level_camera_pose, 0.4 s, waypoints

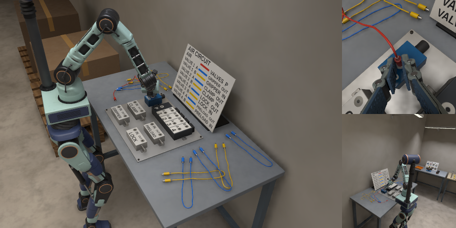R -101 1085 1609, 2 74 67, 100 0 -3, 13. Base. Camera 1161, 0 61 79, 100 -1 0
R475771652502574567600500497013 B500500500

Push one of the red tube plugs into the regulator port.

R475770652501574567600500497023
